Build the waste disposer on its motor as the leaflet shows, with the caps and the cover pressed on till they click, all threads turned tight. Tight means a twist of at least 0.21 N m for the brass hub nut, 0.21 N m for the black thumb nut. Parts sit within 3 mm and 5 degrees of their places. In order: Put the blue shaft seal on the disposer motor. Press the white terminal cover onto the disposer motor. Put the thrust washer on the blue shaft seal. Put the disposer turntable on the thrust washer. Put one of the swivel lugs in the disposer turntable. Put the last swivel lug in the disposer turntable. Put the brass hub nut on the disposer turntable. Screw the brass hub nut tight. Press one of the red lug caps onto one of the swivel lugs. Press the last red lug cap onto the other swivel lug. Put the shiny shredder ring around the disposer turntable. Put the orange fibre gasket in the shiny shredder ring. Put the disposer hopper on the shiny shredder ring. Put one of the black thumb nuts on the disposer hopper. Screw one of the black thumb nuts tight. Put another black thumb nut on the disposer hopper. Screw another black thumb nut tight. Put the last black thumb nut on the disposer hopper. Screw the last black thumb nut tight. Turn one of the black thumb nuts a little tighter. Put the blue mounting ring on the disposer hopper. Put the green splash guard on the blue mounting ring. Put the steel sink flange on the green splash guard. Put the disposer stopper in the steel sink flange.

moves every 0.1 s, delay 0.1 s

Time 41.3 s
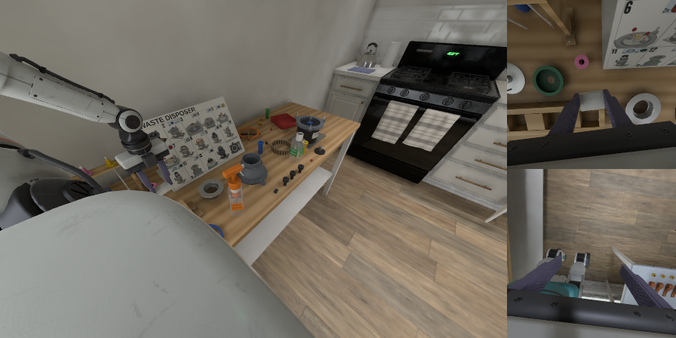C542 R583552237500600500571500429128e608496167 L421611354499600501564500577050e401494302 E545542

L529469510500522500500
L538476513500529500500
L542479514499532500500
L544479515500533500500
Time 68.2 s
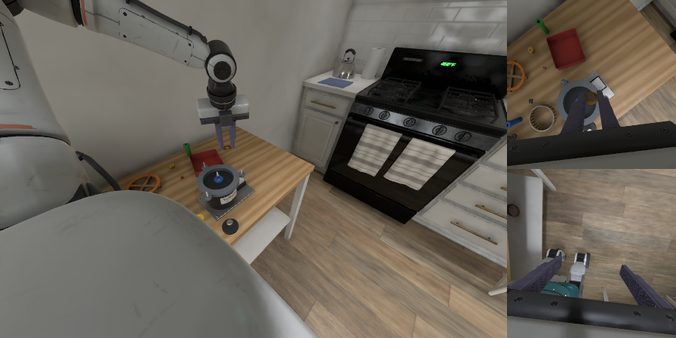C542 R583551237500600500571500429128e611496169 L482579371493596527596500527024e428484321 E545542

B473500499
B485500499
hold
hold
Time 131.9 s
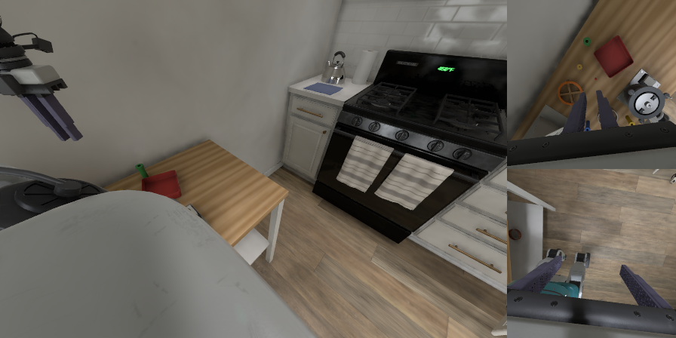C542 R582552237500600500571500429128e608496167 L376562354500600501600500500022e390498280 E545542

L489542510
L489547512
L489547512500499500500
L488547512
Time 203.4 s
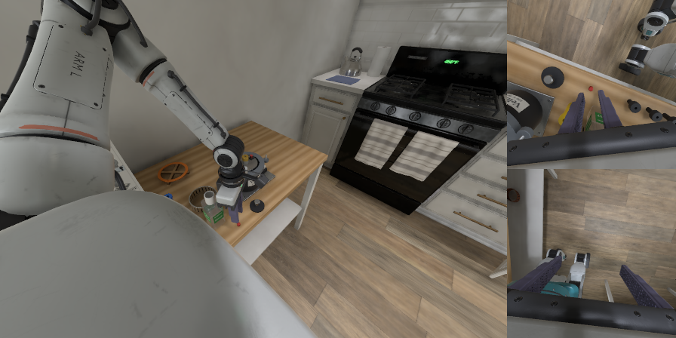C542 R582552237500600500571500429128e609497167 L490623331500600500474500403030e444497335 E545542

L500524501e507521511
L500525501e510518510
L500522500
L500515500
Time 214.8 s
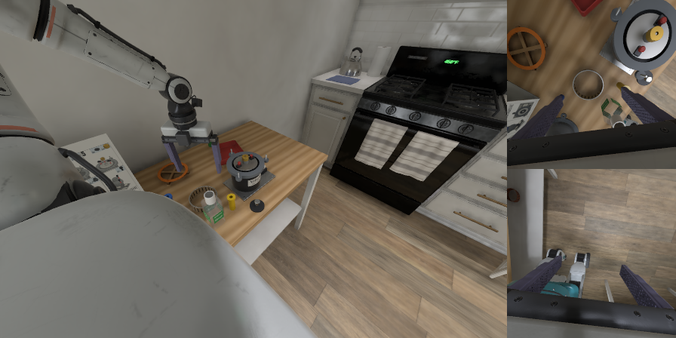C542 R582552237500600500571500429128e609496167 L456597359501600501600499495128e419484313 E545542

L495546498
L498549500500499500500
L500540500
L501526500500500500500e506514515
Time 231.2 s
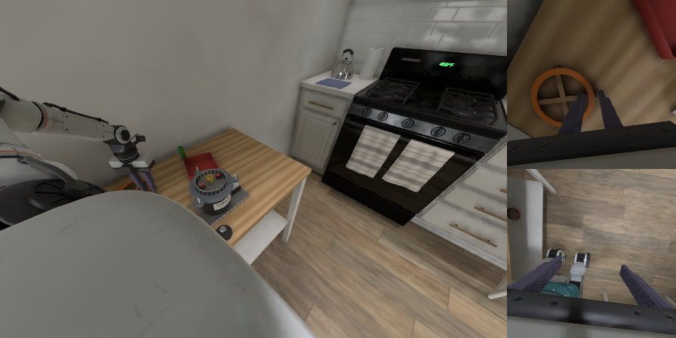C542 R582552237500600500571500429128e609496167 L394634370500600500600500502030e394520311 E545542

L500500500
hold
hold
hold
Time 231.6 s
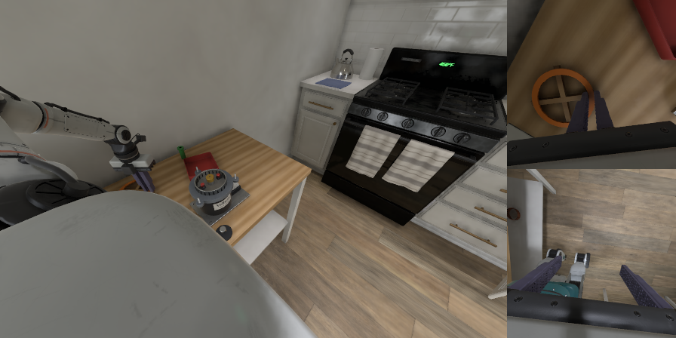C542 R582552237500600500571500429128e609496167 L394634370499600500600501502013e394520311 E545542

hold
hold
L500497500
L500493500
L500482499
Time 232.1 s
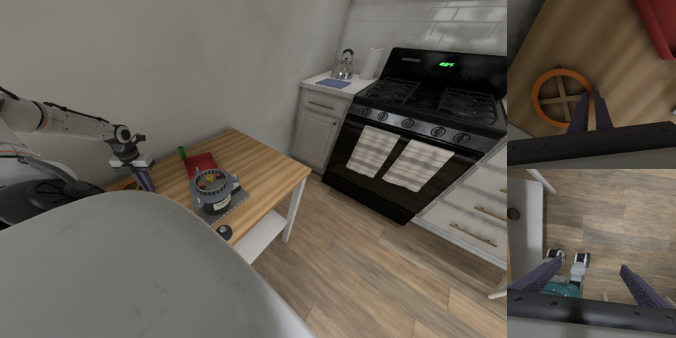C542 R582552237500600500571500429128e609496167 L394633370499600500600501502012e394519311 E545542

L500468499
L501457500
L502452500
L510456499500496499500
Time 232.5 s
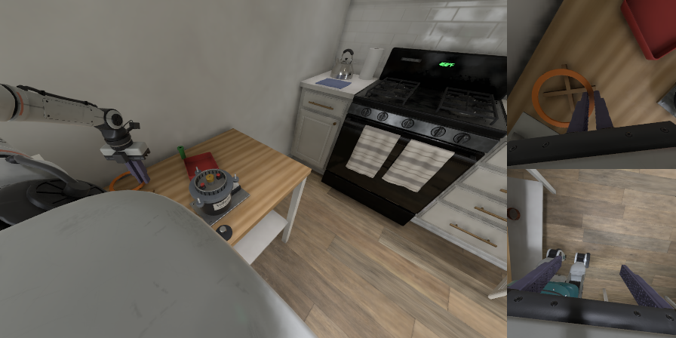C542 R582552237500600500571500429128e609496167 L394618370499600500600501502012e393513306 E545542

L524466499500491498500
L536476499500487498500
L544483499500484498500
L548486498500483498500
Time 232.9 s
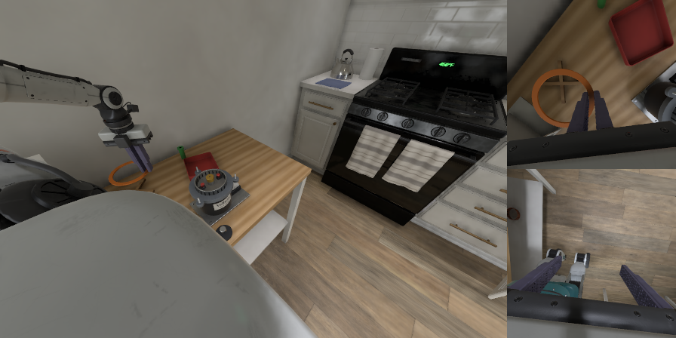C542 R582552237500600500571500429128e609496167 L406604369501600501599499517012e393506301 E545542

L548487498500482497500
L548487499501482497500
L549487499501482497500
L549486498501482497500
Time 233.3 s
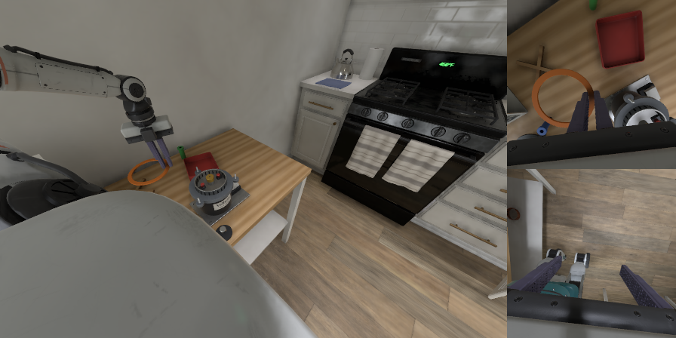C542 R582552237500600500571500429128e609496167 L428598369503600503590496543012e396503303 E545542

L549486499501482498500
L549487499501482498500
L548487498501482497500
L548487499501482497500e512502518
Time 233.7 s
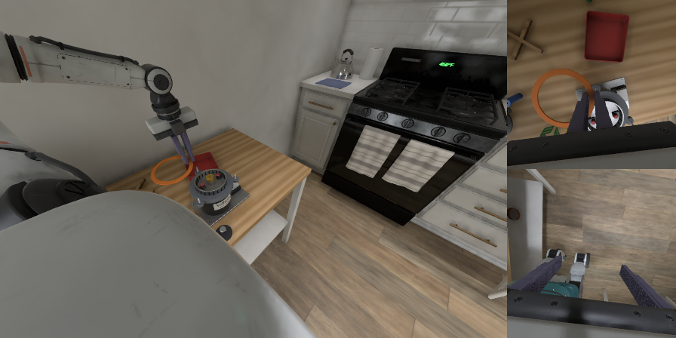C542 R582552237500600500571500429128e609496167 L447593368504600505577494563012e399503309 E545542

L548487499501481498500
L545492499501483498500
L539499500502486498500
L527510500501490498500
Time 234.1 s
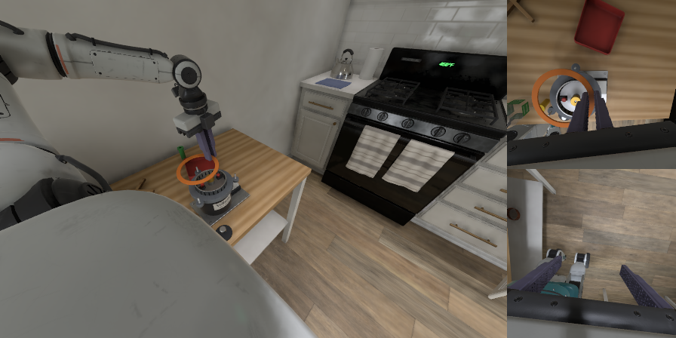C542 R582552237500600500571500429128e608496167 L469588367504600508555491583012e405505318 E545542

L514521500501495499500
L505523501501498499500
L501516501
L500508500
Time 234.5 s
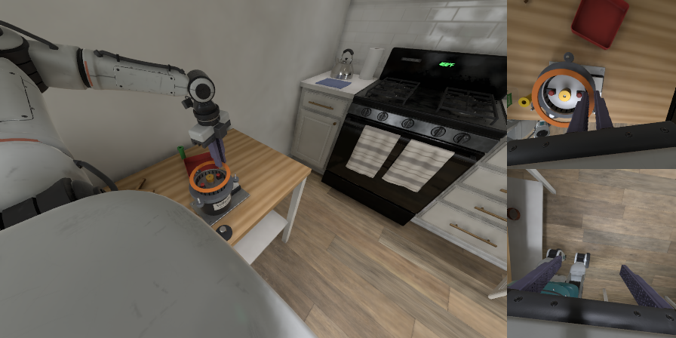C542 R582552237500600500571500429128e609496167 L475596367505599510549489587012e409509323 E545542

hold
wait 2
L500500501
L499500501499500501500
L498501501
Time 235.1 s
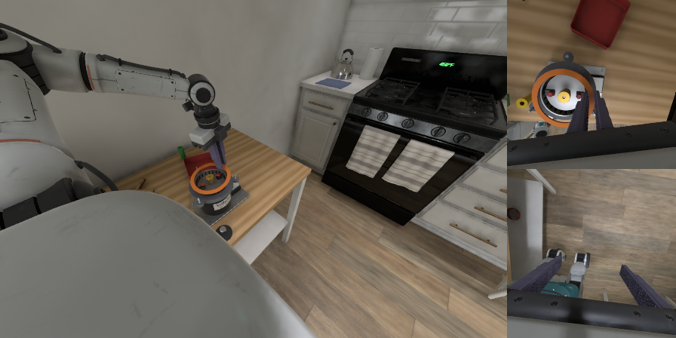C542 R582552237500600500571500429128e609496167 L475597367505599510549489587012e409510324 E545542

L498502502500500501500
L499502502500500501500
L499503501500500501500
L499505501
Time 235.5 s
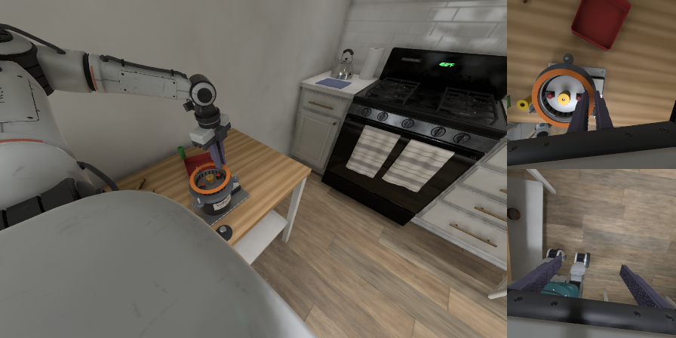C542 R582552237500600500571500429128e609496167 L474598368503599509549490587012e410510325 E545542

L499506500
L500507500
L500509500
L500508500
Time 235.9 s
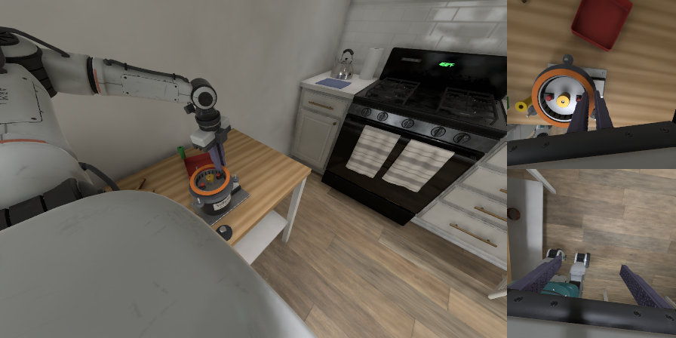C542 R582552237500600500571500429128e609496167 L474600368503600509549490587012e410512325 E545542

L500505500
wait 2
L500502500500500500510
L500502500500500500509
hold
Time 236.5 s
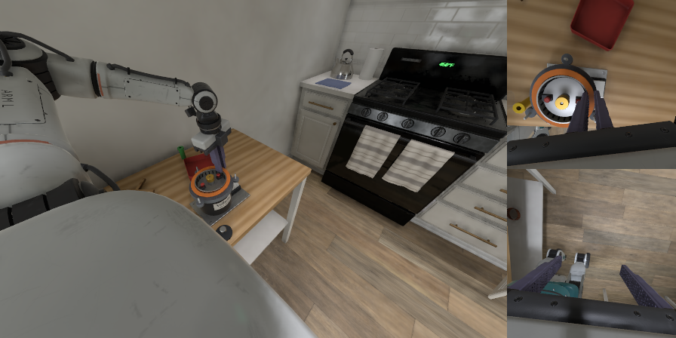C542 R582552237500600500571500429128e609496167 L474602368503599510549490587012e410513326 E545542

hold
hold
L500499499
L500493499
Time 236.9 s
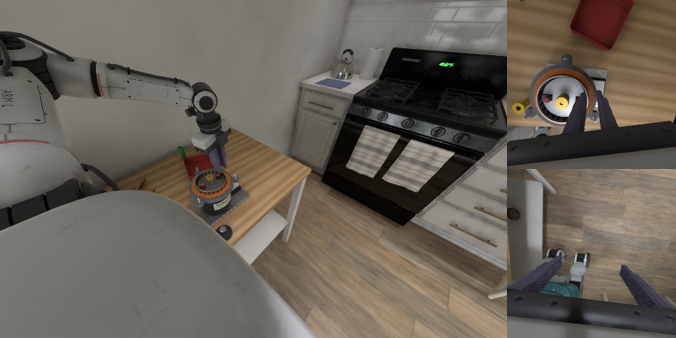C542 R582552237500600500571500429128e609496167 L474602369503599510549490587021e410513326 E545542

L500482500
L500474500
L500475500
L500481500
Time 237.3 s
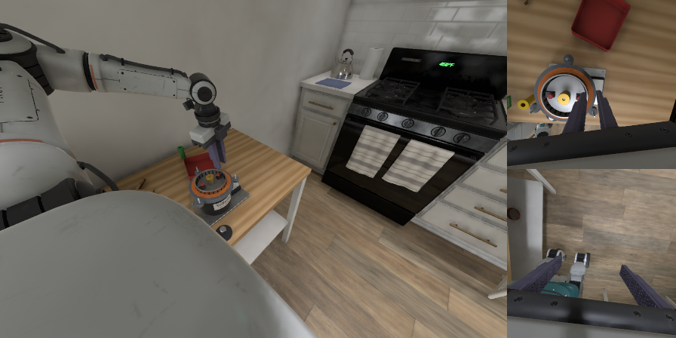C542 R582552237500600500571500429128e609496167 L474596368503599510549490587021e410510324 E545542

L500491500
L500497501
hold
hold
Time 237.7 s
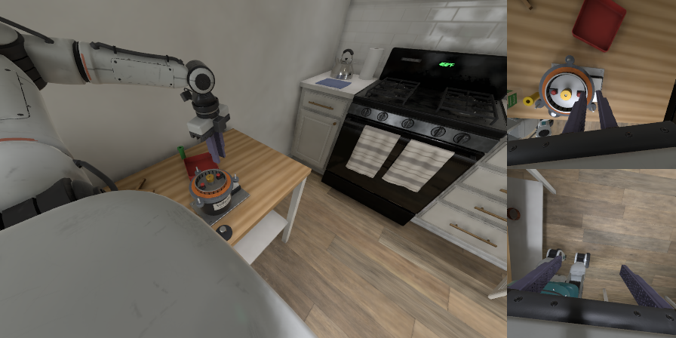C542 R582552237500600500571500429128e609496167 L474590368503599510549490587021e409508323 E545542

L498495498499500500540
L494490494499500500540
L484491486498500501540e490490485
L474495477496500502540e486485477
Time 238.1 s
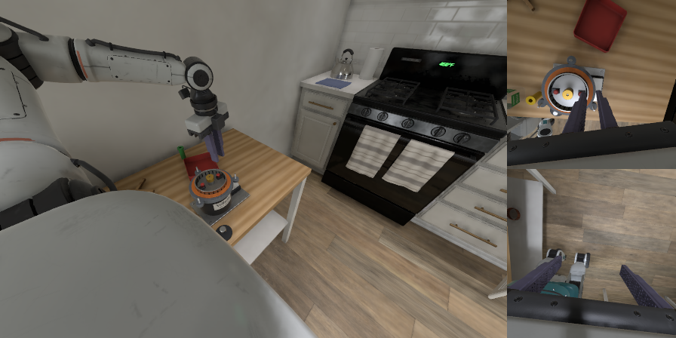C542 R582552237500600500571500429128e609496167 L473588367503600509549491587022e408507322 E545542

L467499472496501502540e484483471
L465503470495501502540e485483469
L471504475495500502523
L481503484
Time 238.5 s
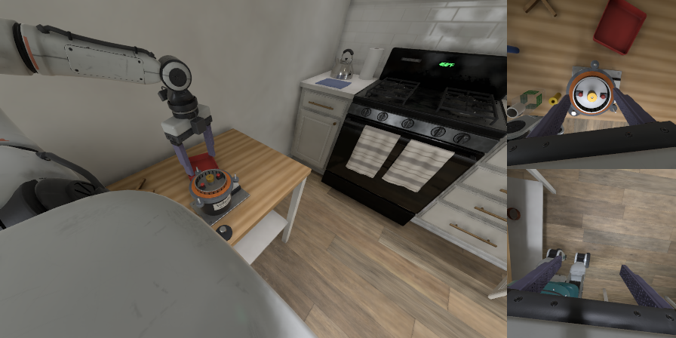C542 R582552237500600500571500429128e609496167 L459588356501600503550497587101e402500310 E545542

L491502492
hold
hold
hold
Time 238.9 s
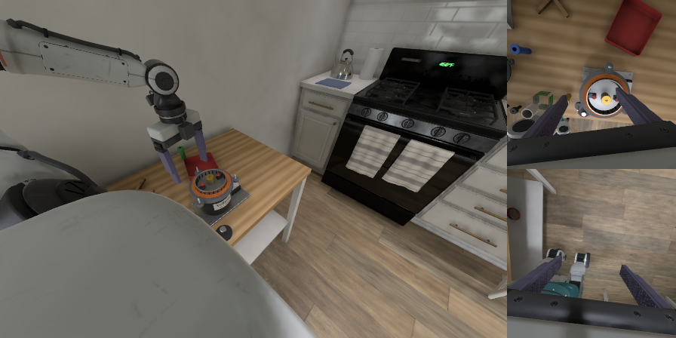C542 R582552237500600500571500429128e609496167 L454588351500600501550499587105e400497305 E545542

hold
B499500500
B495500500
B487500500
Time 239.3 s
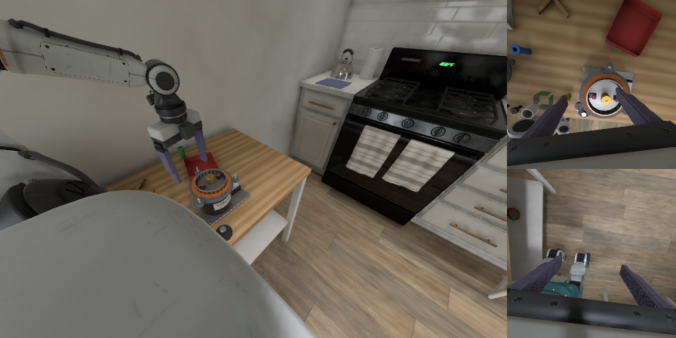C542 R582552237500600500571500429128e609496167 L454588351500600500550500587105e400497305 E545542

B477500500
B467500500
B459500501
B452500501
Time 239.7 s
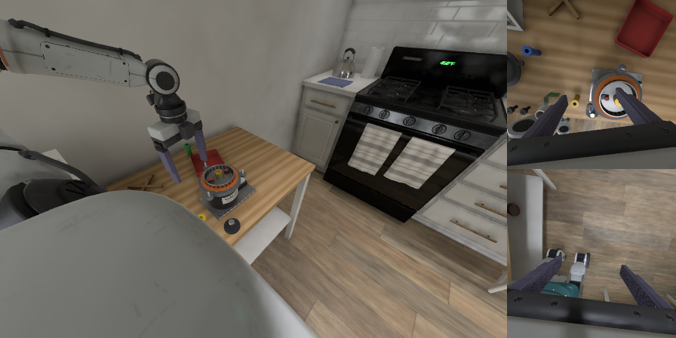C542 R582552237500600500571500429128e610496169 L454588351500600500550500587105e401497307 E545542

B446500501
B441500501
B437500501
B434500500
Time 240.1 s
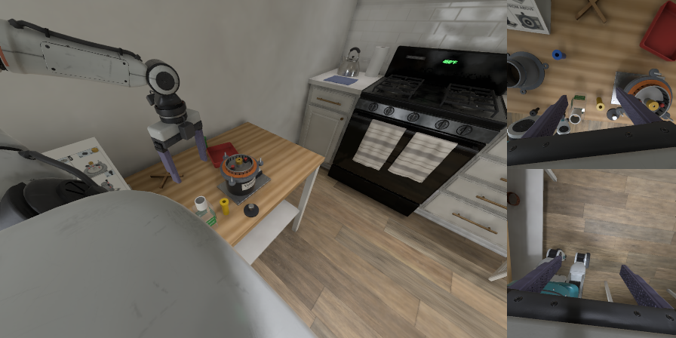C542 R582552237500600500571500429128e611496170 L454588351500600500550500587105e402497308 E545542

B433500500
B434500501
B435500501
B438500501
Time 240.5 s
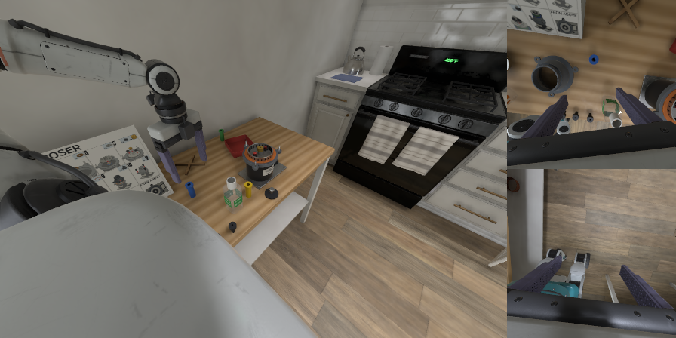C542 R582552237500600500571500429128e611496170 L454588351500600501550500587105e403497308 E545542

B442500501
B447500501
B454500500
B462500500
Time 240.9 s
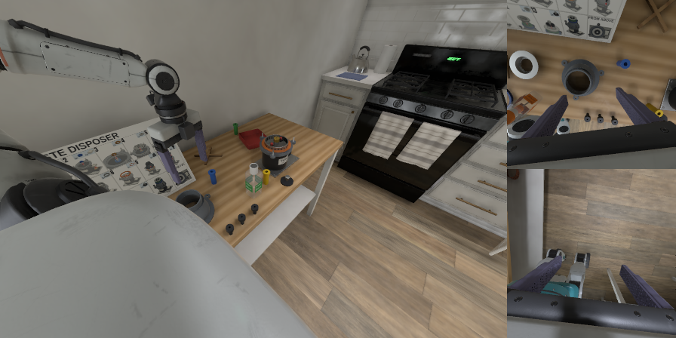C542 R583552237500600500571500429128e611496169 L454588351500600501550500587105e402498307 E545542

B470500500
L501500501499500500500 B478500501
B488500500
hold
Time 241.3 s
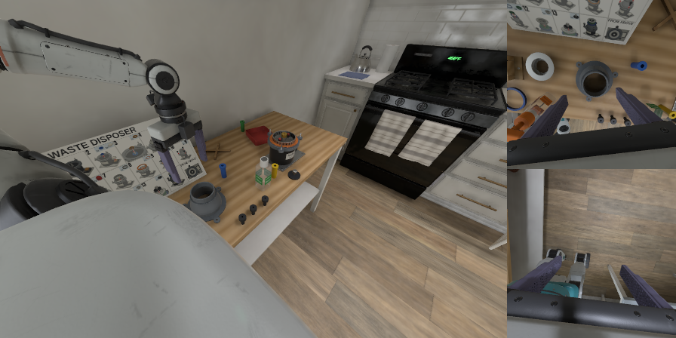C542 R583552237500600500571500429128e609497168 L455588352500600500550500587105e401498306 E545542

L501501501
hold
hold
hold
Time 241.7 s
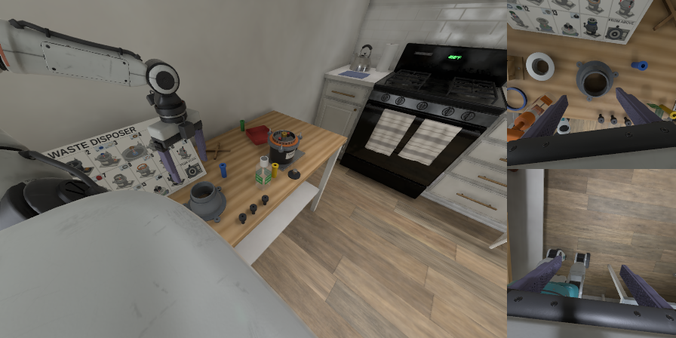C542 R582552237500600500571500429128e608496167 L454588351500600500550500587105e400498305 E545542

hold
hold
L502509501
L505521503
L507535505
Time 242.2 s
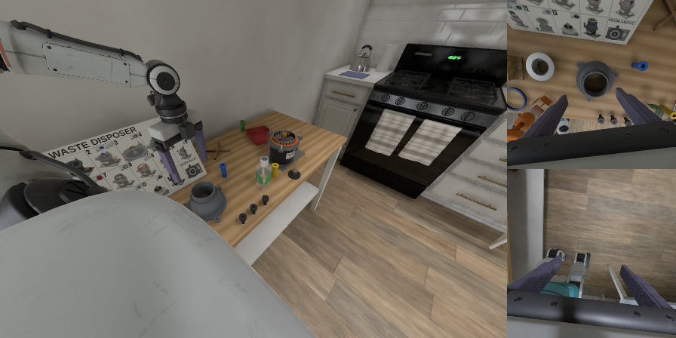C542 R582552237500600500571500429128e609496167 L455590352500600500550500587105e400498306 E545542

L507543506
L505538503
L502526501501501500500
L500513500
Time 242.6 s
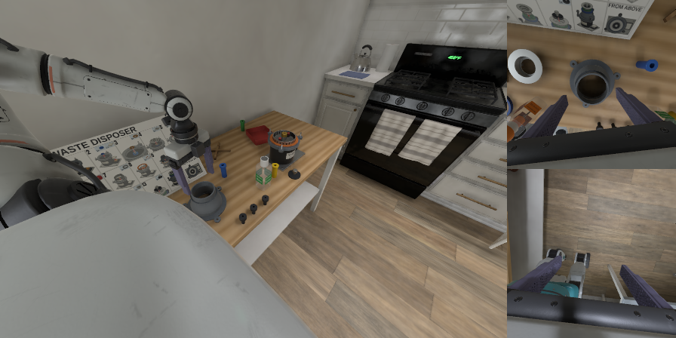C542 R582552237500600500571500429128e609496167 L457606353500600499550501587105e402506315 E545542

hold
L500500500
hold
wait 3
L501500501
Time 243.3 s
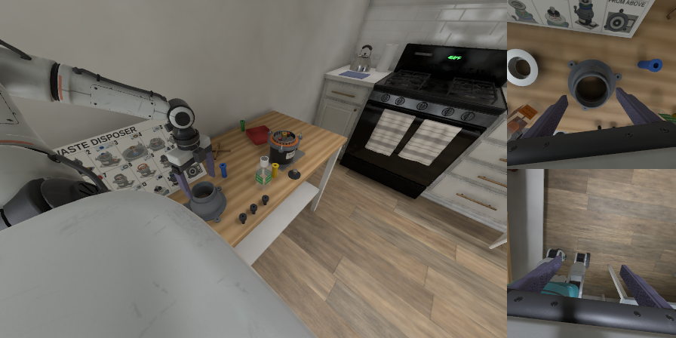C542 R582552237500600500571500429128e609496167 L457610353500600500550500586105e402507316 E545542

hold
hold
hold
L499503500
L499507500
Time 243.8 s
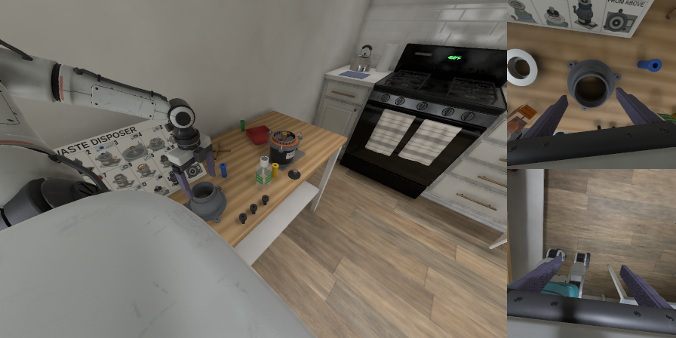C542 R582552237500600500571500429128e609496167 L458610354500600500550500586105e403508316 E545542

L500513500
L500517500
L499517500
L500515500
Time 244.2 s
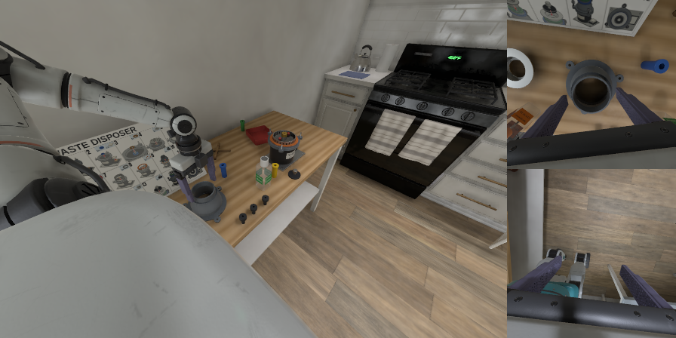C542 R582552237500600500571500429128e609496167 L457616354500600500550500586105e403510318 E545542

L500510500
L500505500
hold
hold
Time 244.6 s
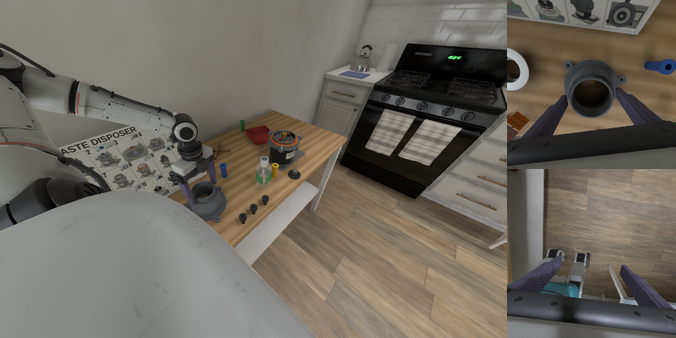C542 R582552237500600500571500429128e609496167 L457620354500600500550500586105e403513320 E545542

hold
L500500500500500500460
L500500500500500500460
L500500500500500500460
L500500500500500500460
L500500500500500500490
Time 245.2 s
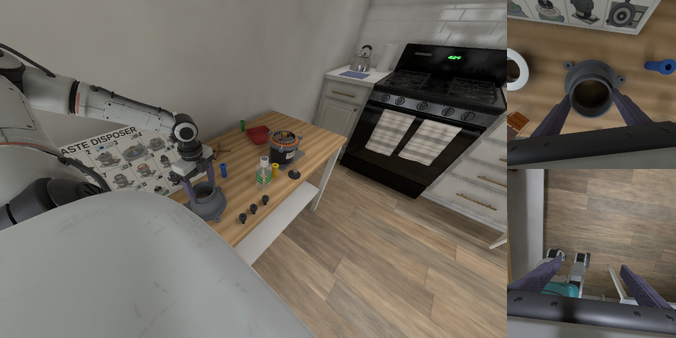C542 R582552237500600500571500429128e609496167 L457620354500600500550500586087e403513320 E545542

L500500500500500500490
L500497500500500500490
L500492500
L500481500
L500468500
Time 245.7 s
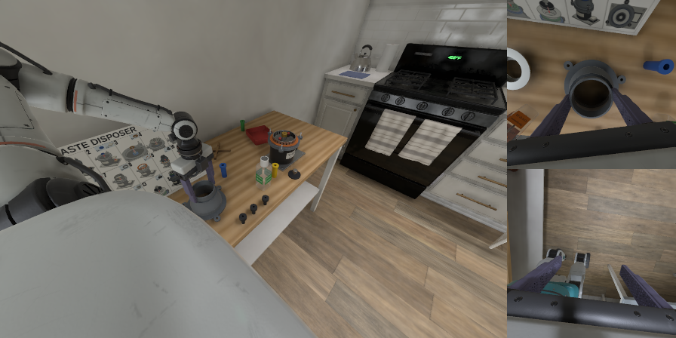C542 R582552237500600500571500429128e609496167 L457617354500600500550500586087e403512319 E545542

L501458501
L503454502500502500500
L508458505500507500500
L515467511500512500500
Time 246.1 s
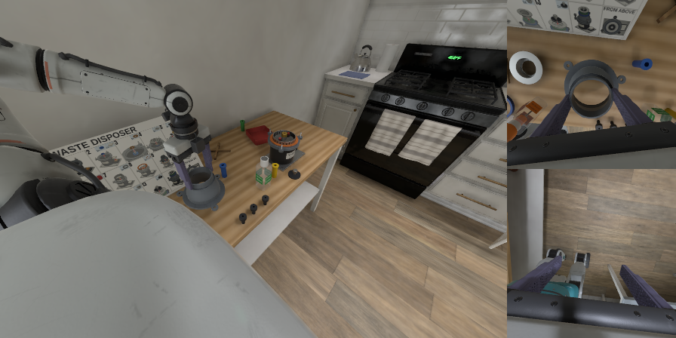C542 R582552237500600500571500429128e609496167 L458599355500600500553500585087e402505314 E545542

L519474514500515500500
L521476515500517500500
L522476516500518500500
L522477516500517499500e514511519
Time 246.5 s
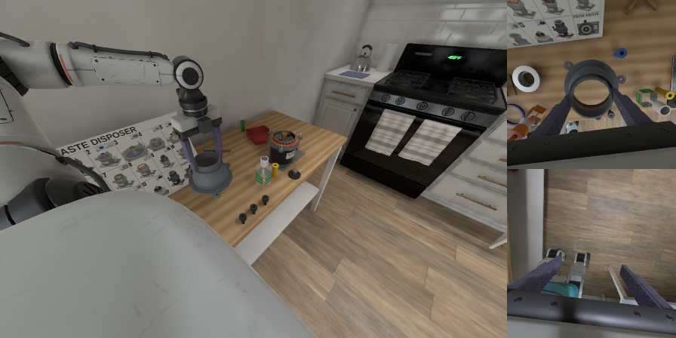C542 R582552237500600500571500429128e609496167 L467587360499600500572501570087e404510319 E545542

L521477517501517499500e519492514
L522475516501517500500
L523475516501518500500
L524475516501518499500
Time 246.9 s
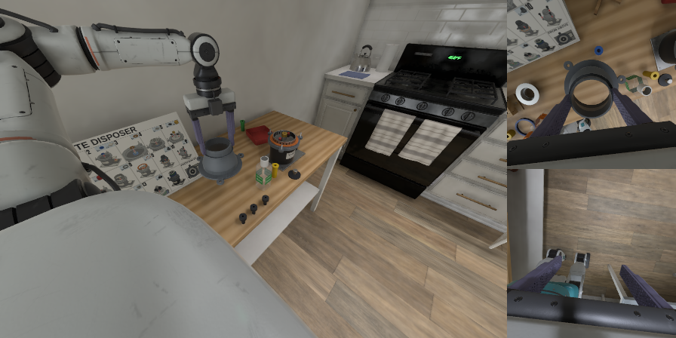C542 R582552237500600500571500429128e609496167 L476577367499600499588501548087e413508326 E545542

L523476516501517499500
L522476515501517499500
L519480513500515500500
L513485510500511500500
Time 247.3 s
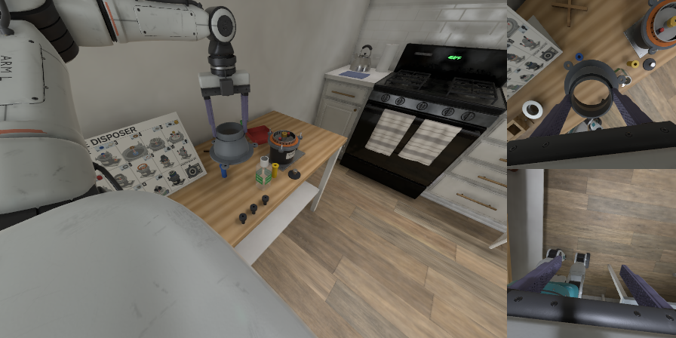C542 R582552237500600500571500429128e609496167 L486566374500600500597500523087e424498329 E545542

L507491506501506500500
hold
hold
L500500500500500500500
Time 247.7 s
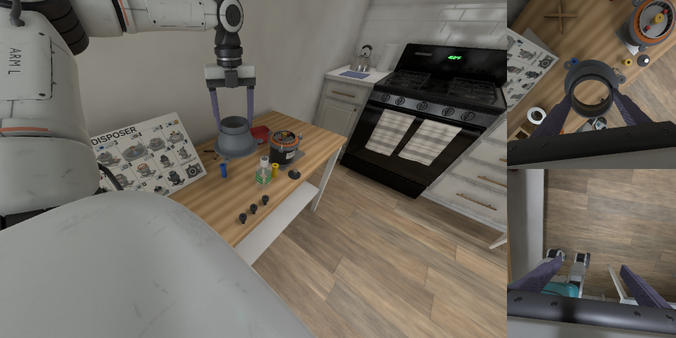C542 R582552237500600500571500429128e609496167 L489564376500600501599500515087e430496330 E545542

hold
hold
B503500500
B511500500
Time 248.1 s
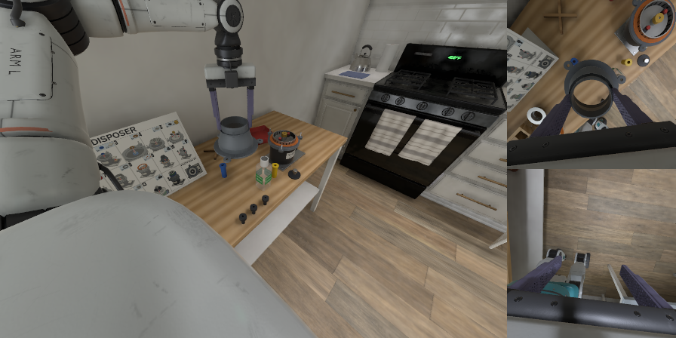C542 R582552237500600500571500429128e609496167 L489564376500600500599500515087e430496330 E545542

L501499500 B523500500
B535500500
B545500500
B553500500
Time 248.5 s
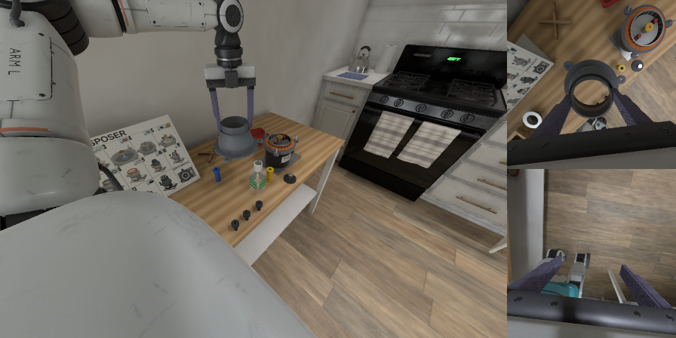C542 R583552237500600500571500429128e607497166 L489563376500600501599500515087e428496328 E545542

B559500500
B562500499
B563500499
B562500500
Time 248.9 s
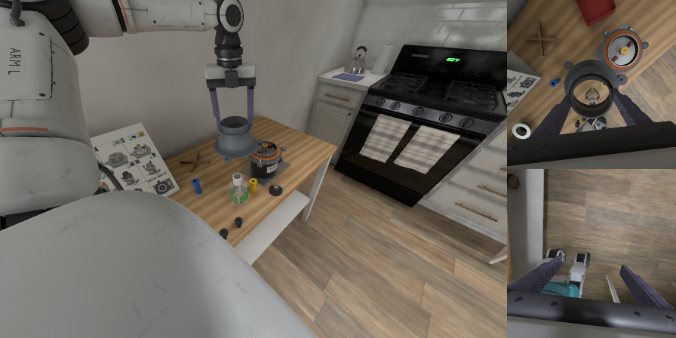C542 R582552237500600500571500429128e606496165 L489564376500600500599500515087e427496327 E545542

B559500500
B553500500
B545500500
B535500500
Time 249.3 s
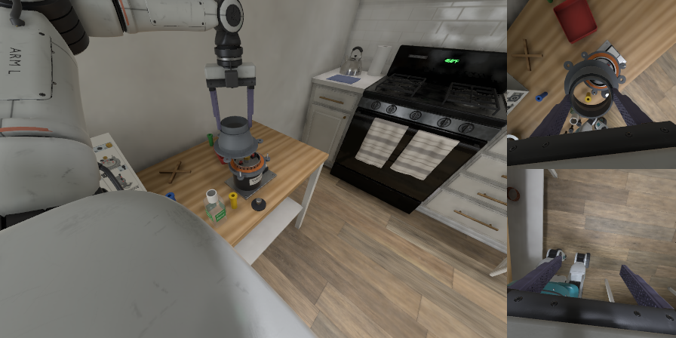C542 R582552237500600500571500429128e608496167 L489564376499600500599501515087e430496329 E545542

B525500500
B513500500
hold
hold
